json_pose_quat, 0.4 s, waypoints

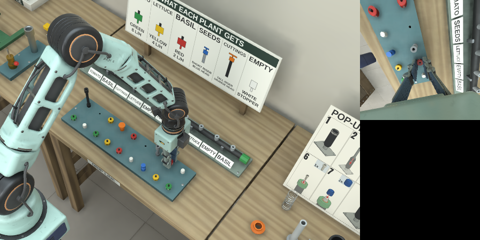R 469 -143 36, -1 0 -100, 100 1 -1, 17. Base. Camera -144 -575 1290, 49 33 -81, 62 -78 6
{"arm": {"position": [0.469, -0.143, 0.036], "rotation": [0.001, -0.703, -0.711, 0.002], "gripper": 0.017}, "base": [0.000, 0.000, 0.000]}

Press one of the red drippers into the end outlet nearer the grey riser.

{"arm": {"position": [0.491, -0.161, 0.074], "gripper": 0.000}}
